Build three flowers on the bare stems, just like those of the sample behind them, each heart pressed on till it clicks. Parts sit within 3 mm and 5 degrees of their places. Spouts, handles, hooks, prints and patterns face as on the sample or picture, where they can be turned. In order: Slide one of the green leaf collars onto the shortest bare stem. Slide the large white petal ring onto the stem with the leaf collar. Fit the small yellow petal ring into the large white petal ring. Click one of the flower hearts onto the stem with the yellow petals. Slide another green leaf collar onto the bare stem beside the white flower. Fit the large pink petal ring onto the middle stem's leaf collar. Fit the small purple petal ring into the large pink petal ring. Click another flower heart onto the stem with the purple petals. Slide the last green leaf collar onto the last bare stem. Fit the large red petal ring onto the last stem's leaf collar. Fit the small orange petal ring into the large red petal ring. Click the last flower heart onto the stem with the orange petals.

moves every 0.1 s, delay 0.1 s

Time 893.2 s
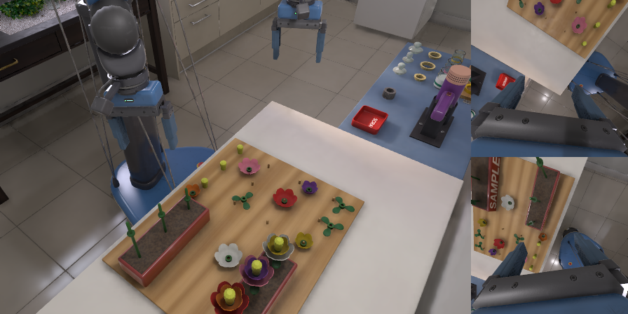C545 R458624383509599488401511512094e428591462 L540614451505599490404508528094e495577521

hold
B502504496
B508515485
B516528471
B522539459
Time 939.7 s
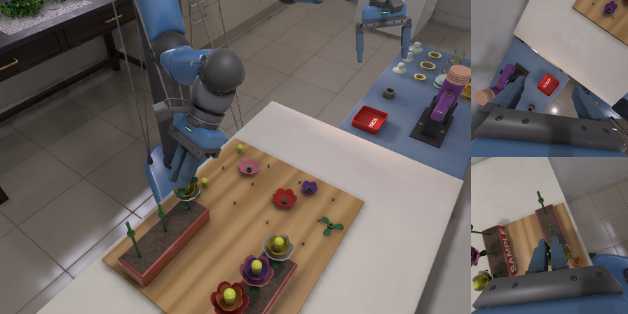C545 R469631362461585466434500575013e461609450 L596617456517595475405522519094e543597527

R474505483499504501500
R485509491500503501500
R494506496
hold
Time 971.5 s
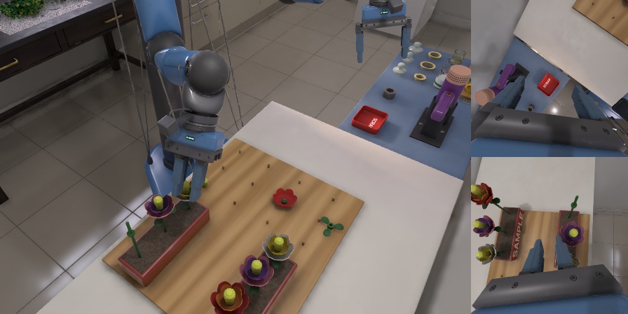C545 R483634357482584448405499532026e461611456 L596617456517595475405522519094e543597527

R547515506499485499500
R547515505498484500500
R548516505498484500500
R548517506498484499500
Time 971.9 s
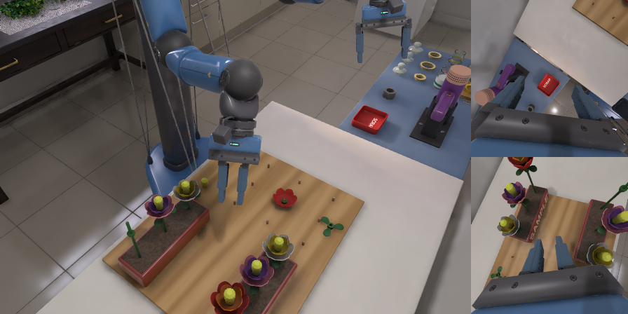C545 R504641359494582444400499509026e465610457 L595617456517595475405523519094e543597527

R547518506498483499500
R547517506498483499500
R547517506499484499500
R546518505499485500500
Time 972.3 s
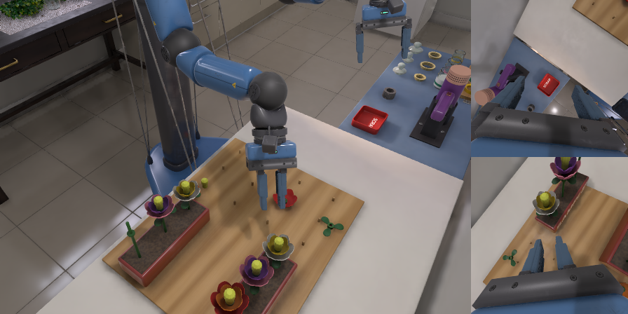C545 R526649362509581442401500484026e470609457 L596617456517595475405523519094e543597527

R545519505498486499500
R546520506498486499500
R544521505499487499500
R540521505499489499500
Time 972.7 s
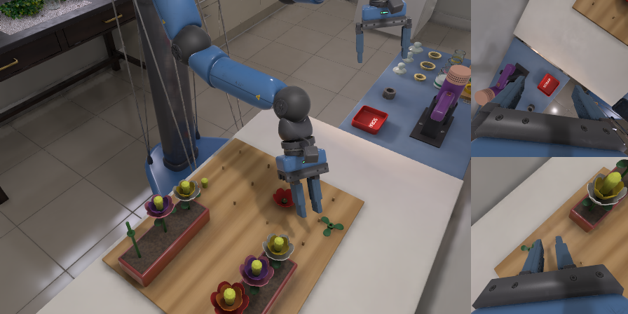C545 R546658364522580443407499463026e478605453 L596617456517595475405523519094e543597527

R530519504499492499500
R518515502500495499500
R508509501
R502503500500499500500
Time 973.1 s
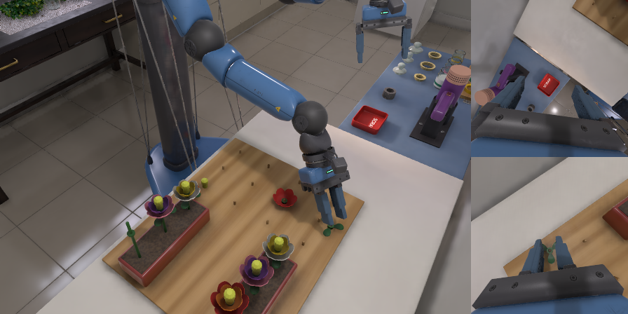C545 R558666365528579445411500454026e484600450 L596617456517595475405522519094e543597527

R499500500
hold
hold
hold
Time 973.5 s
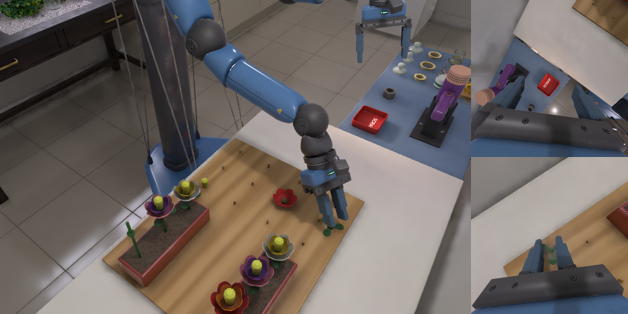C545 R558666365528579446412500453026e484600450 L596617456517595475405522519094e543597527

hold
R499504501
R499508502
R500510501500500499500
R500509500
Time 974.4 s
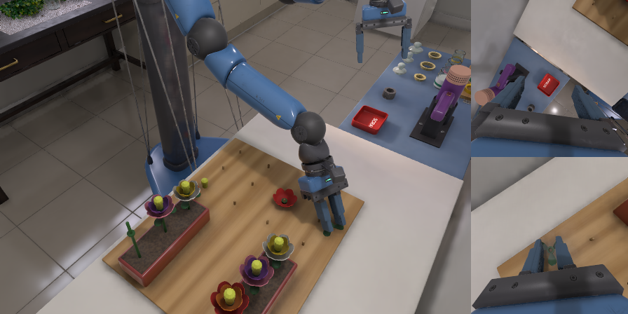C545 R558672366529579446411501453026e485599449 L596617456517595475405522519094e543597527

hold
R500500500500500500484
hold
hold
hold
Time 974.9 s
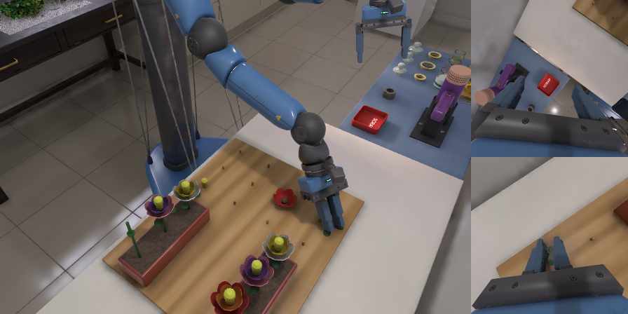C545 R558672366529579446411501454013e485599449 L596617456517595475405522519094e543597527

hold
hold
R499492501
R499484500500501500500
R497477499500503500500
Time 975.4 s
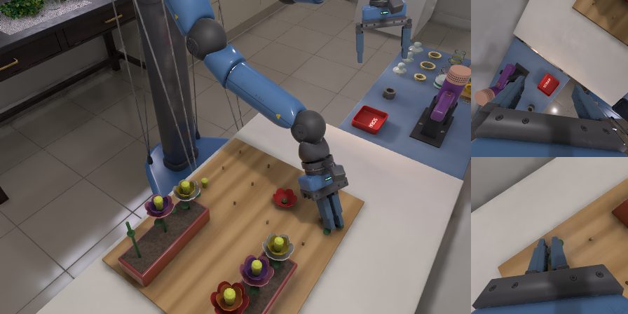C545 R558669366529579445411501454013e484600450 L596617456517595475405522519094e543597527

R493472498500506500500
R481468496500511500500
R471466493500514500500
R464470491500516500500
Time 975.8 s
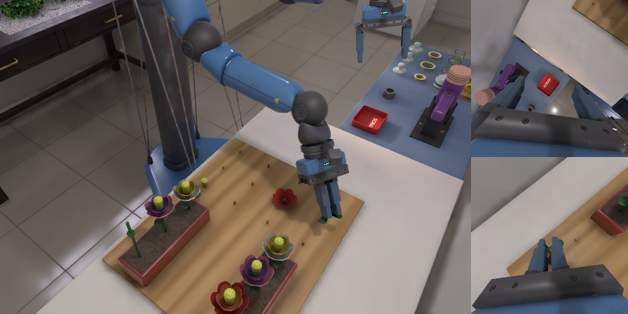C545 R550655364521579442405501468013e480604453 L596617456517595475405522519094e543597527

R462474490500517501500
R462479490500517501500
R462482490500517500500
R462485491500518500500
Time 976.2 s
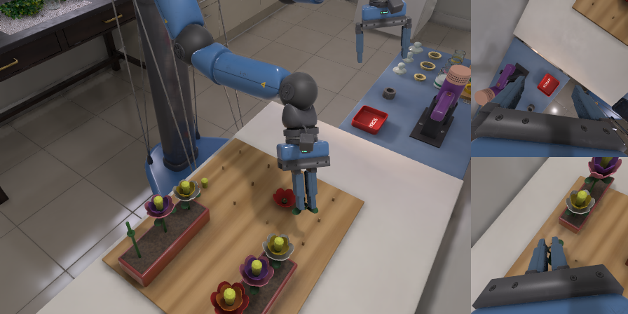C545 R533645360505579439400501493013e475606454 L596617456517595475405522519094e543597527

R463486492500518501500
R464487492500517501500
R464487491500517500500
R465488492500517500500
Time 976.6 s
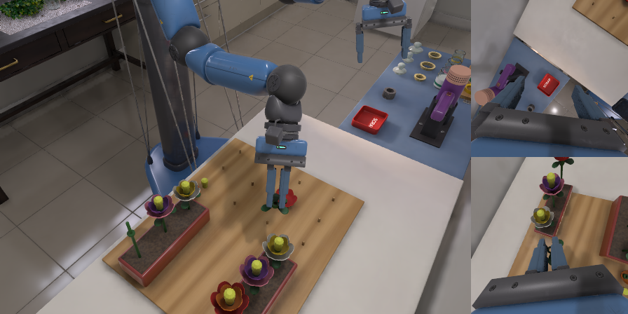C545 R517639356489579440402501520013e473606452 L596617456517595475405522519094e543597527

R465489492500517501500
R465490492500517501500
R464490492500517500500
R463490493499517500500
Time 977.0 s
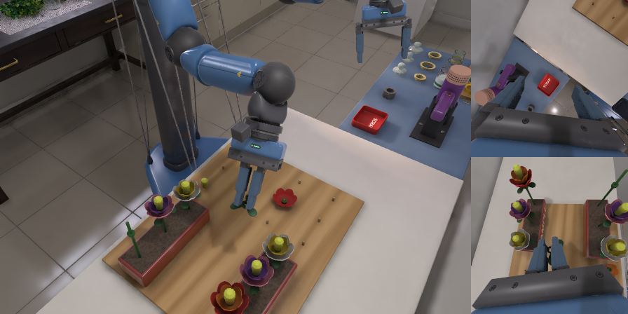C545 R501634353473579445410500545013e471605449 L596617456517595475405522519094e543597527

R464491493500517500500
R463491492500517501500
R462491492500517501500
R461492492500517500500
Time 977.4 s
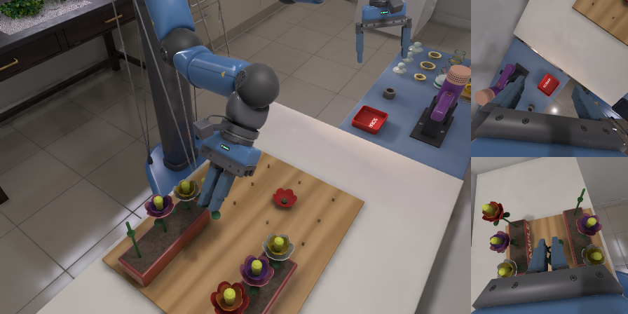C545 R484631349459579454425500566013e469603444 L596617456517595475405522519094e543597527

R460492492500517500500
R457492491500517500500
R455493491500517500500
R455494491500516500500
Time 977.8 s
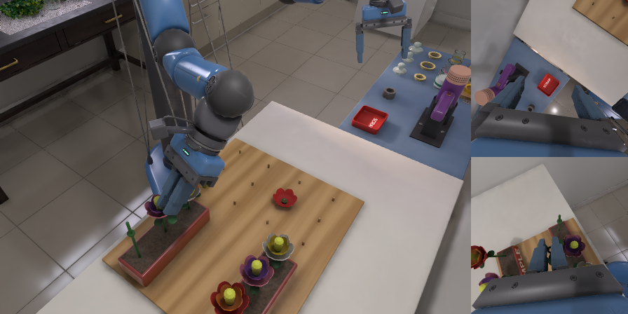C545 R465627346449579466445501584013e466601437 L596617456517595475405522519094e543597527

R457496491500514501500
R467500493500510501500
R479504496500506500500
R490503498500503500500
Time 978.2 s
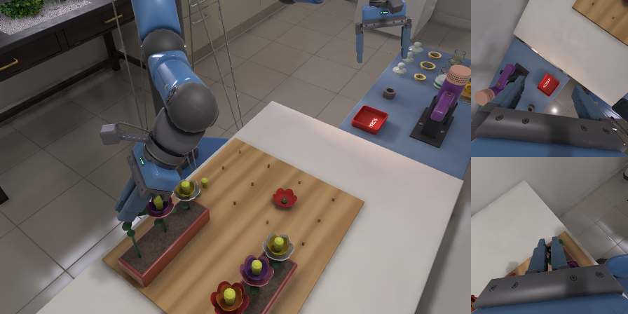C545 R450628343444579475459500591013e461598432 L595617456517595475405523519094e543597527

hold
hold
hold
hold
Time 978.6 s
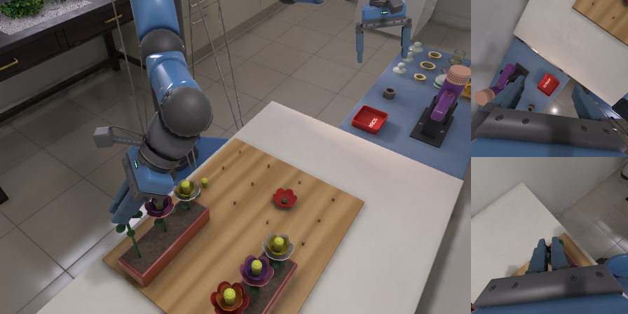C545 R450628342443579475460500592013e461598432 L596617456517595475405522519094e543597527

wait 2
R500502500
R501504499
R501506499
R500507499
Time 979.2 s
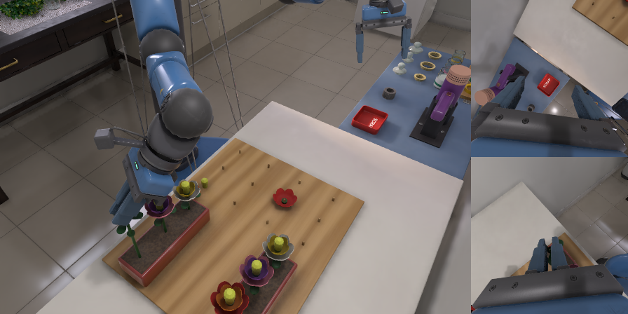C545 R450629342443579475460500592013e461598432 L596617456517595475405522519094e543597527

R499511500
R500513501
R500513501
R500513500
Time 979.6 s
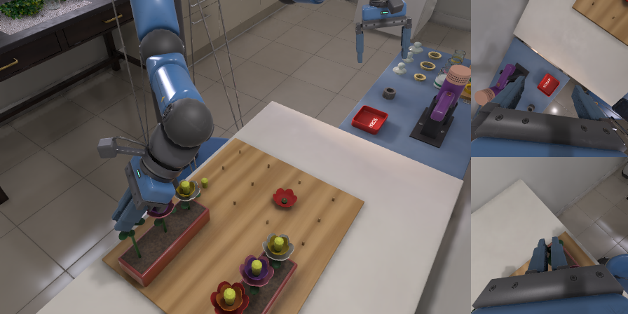C545 R450634342443579475460500592013e461599433 L596617456517595475405522519094e543597527

R500510500
R500506500
hold
hold
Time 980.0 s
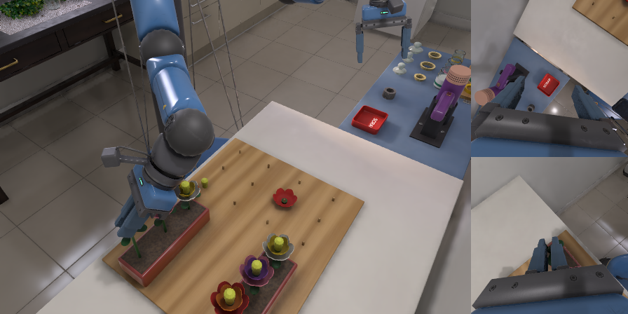C545 R450638342443579475460500592013e461599433 L596617456517595475405522519094e543597527

hold
R500499500500497499500
R500499500500495500500
R500500500500496500500
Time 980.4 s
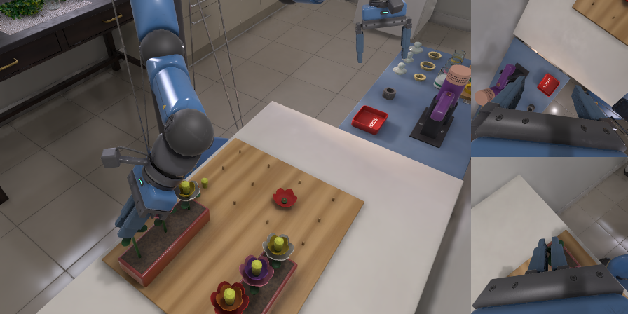C545 R450638342445579474457500591013e460600434 L596617456517595475405522519094e543597527

hold
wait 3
R500499500500500500510
hold
hold
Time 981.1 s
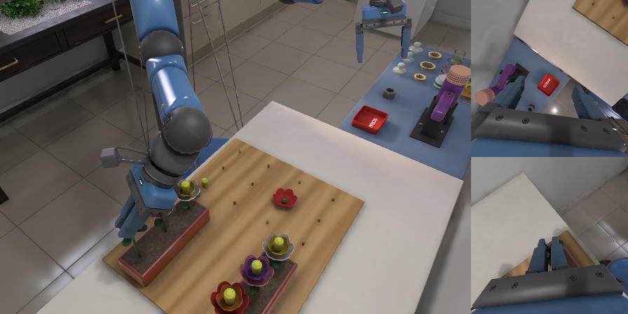C545 R450638342445579472455500589013e460600434 L596617456517595475405522519094e543597527

hold
hold
hold
R499495501
R499486501
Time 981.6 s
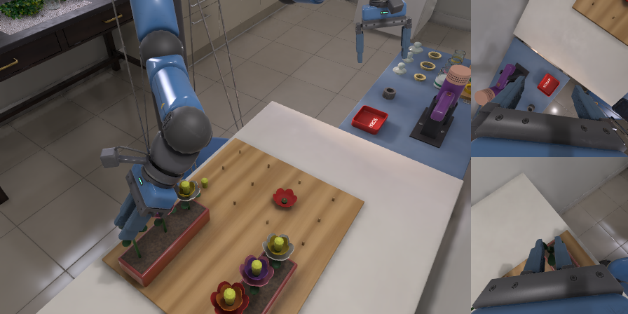C545 R450638342445579472455500589023e460600434 L596617456517595475405522519094e543597527

R502478501500499500540
R505473502500497500540
R515478508500493500540
R529490516500488500540
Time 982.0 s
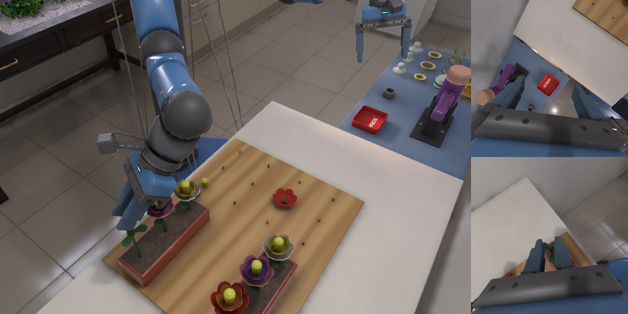C545 R452628343447579470452501588023e461601435 L596617456517595475405522519094e543597527

R537500520501485500540
R537506520501484500531
R535510518500483499500
R532512517500483499500
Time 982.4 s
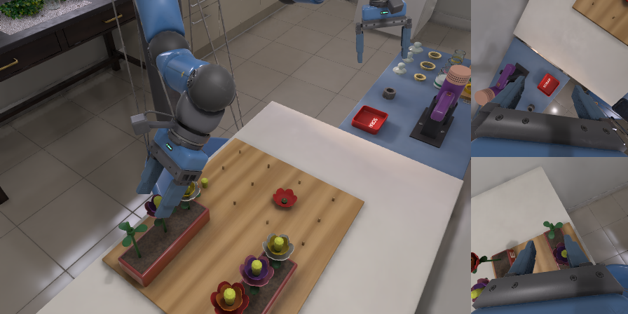C545 R468628351455579459433500574066e463606446 L596617456517595475405522519094e543597527

R530512516501483500500
R530512516501483500500
R529512515500483499500
R528512515500483499500
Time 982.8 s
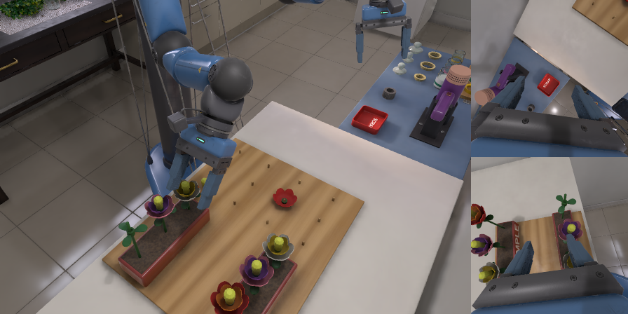C545 R482634358468580449416500554066e463610456 L595617456517595475405523519094e543597527

R528513515501484500500
R528513515501483500500
R528513514501483499500
R528513514501483499500
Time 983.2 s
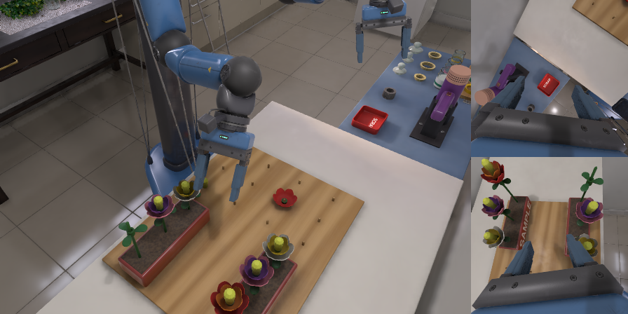C545 R494640364482581443405500530066e461613462 L596617456517595475405522519094e543597527

R528514515500483500500
R528514515500483500500
R529515516501483499500
R530515516501483499500
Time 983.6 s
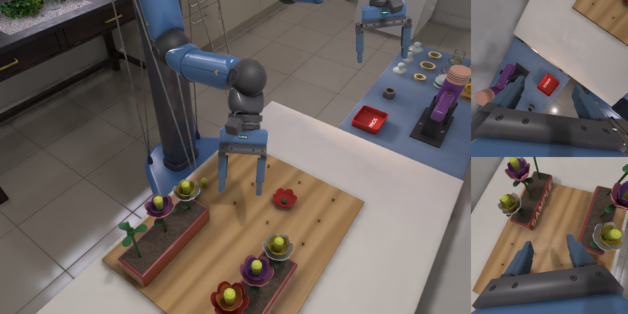C545 R507646371497581441400500504066e460614467 L596617456517595475405522519094e543597527

R530517517501483500500
R532518518501483500500
R533520518500484500500
R533522518500484500500
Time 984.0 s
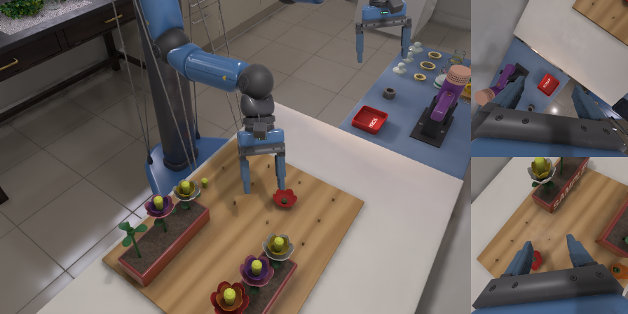C545 R521654378512582444402500479066e460614470 L596617456517595475405523519094e543597527

R528521516501486499500
R518518511501491499500
R509512506500495500500
R504505502
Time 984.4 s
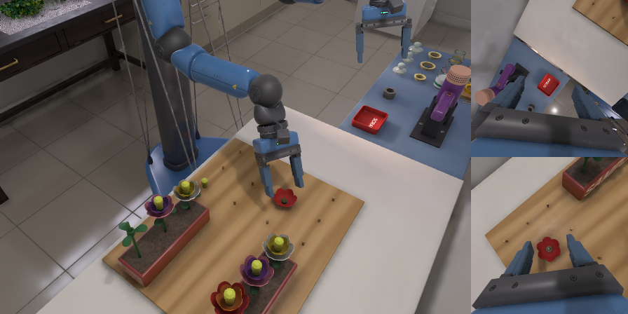C545 R532663384522582447407500462066e461614471 L596617456517595475405522519094e543597527

hold
hold
hold
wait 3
R499505501
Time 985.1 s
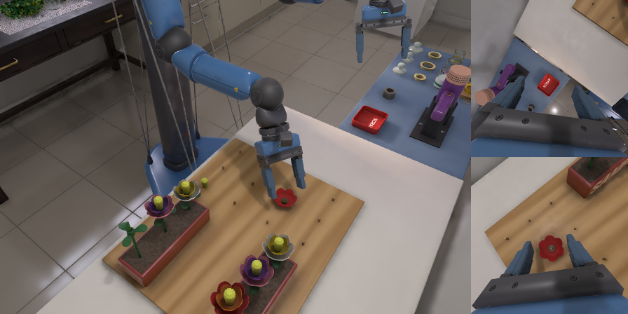C545 R532663385522582447408500461066e461614471 L596617456517595475405522519094e543597527

R499511501500499500500
R500513501
R500513501
R500511500
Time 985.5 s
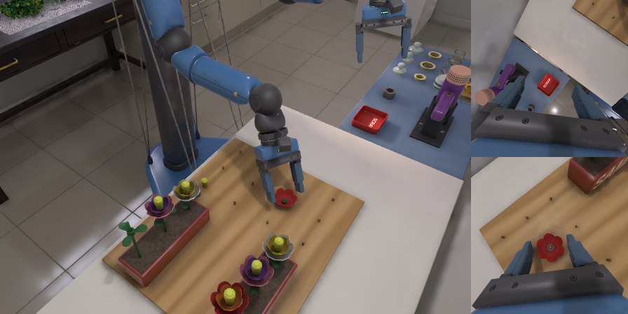C545 R532669385523582447408500460066e461614471 L596617456517595475405522519094e543597527

R500508500
R500504500
R500501500
hold
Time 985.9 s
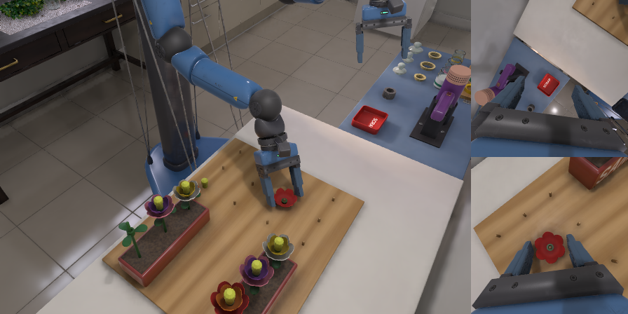C545 R532671385523582447408500460066e461614470 L596617456517595475405522519094e543597527

R500500500500500500485
hold
hold
hold
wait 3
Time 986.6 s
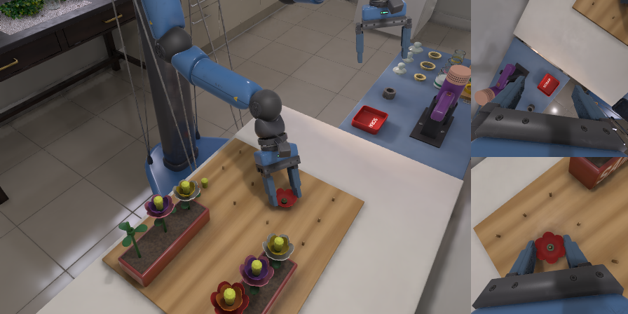C545 R532671385523582447408500460054e461614470 L596617456517595475405522519094e543597527

hold
R500492500
R499483500
R494476498500503500500
R488472494500506500500
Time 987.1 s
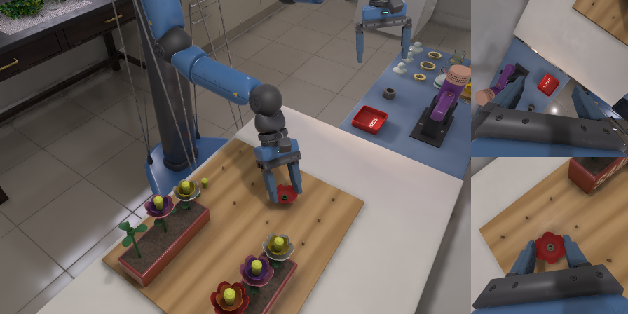C545 R531665384522582447408500462054e460615471 L596617456517595475405522519094e543597527

R478469488500509500500
R468468482500512500500
R463469479501514500500
R460471478500515500500
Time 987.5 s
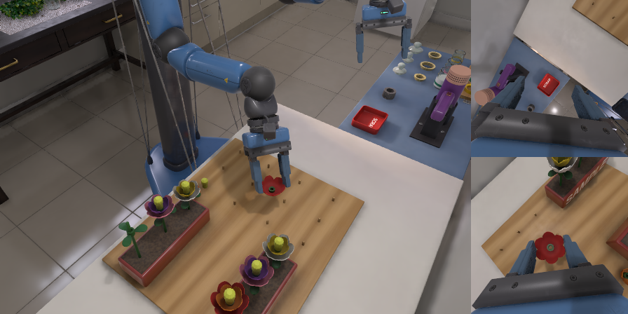C545 R518651377513582445402501478054e459615470 L596617456517595475405522519094e543597527

R459474477500516500500
R458475477500517501500
R458476477500518501500
R458478477500518500500
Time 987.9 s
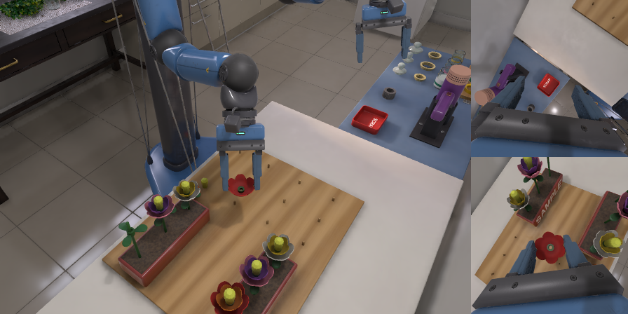C545 R500640367498582443400500504054e459614465 L596617456517595475405522519094e543597527

R457478477500518500500
R457479477500518500500
R456481477500518501500
R456482477500517501500
